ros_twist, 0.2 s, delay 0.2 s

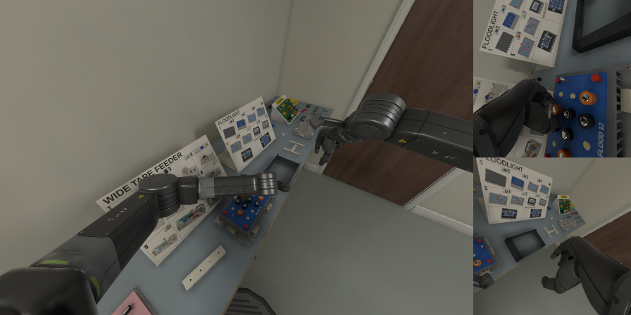R 488 -243 303, 0 0 -100, 100 -5 0, 27, tips 15 17 124, 15 76 126, 7 43 74, -10 41 66, -21 39 60. L 480 8 71, -8 33 -94, -98 -22 1, 19, tips 16 -23 125, 16 -69 126, 7 -44 68, -10 -41 60, -22 -40 54. Base. Head 4 42. Camera 77 4 651, 74 5 -67, 7 -100 0

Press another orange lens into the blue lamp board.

right_twist: {linear: {x: 0.000, y: 0.000, z: 0.000}, angular: {x: 0.00, y: 0.00, z: 0.00}}
right_gripper: {position: 0.028}
right_thumb: {thumb_x: 0.000, thumb_y: 0.000, thumb_z: 0.000}
right_index: {index_x: 0.000, index_y: 0.000, index_z: 0.000}
right_middle: {middle_x: 0.000, middle_y: 0.000, middle_z: 0.000}
right_ring: {ring_x: 0.000, ring_y: 0.000, ring_z: 0.000}
right_little: {little_x: 0.000, little_y: 0.000, little_z: 0.000}
left_twist: {linear: {x: -0.001, y: -0.001, z: 0.017}, angular: {x: -0.04, y: 0.00, z: 0.00}}
left_gripper: {position: 0.017}
left_thumb: {thumb_x: 0.000, thumb_y: 0.000, thumb_z: 0.000}
left_index: {index_x: 0.000, index_y: 0.000, index_z: 0.000}
left_middle: {middle_x: 0.001, middle_y: 0.000, middle_z: 0.007}
left_ring: {ring_x: 0.001, ring_y: -0.001, ring_z: 0.005}
left_little: {little_x: 0.002, little_y: 0.004, little_z: 0.005}
cmd_vel: {linear: {x: 0.000, y: 0.000}, angular: {z: 0.00}}
head: {pan: 0.00, tilt: 0.00}
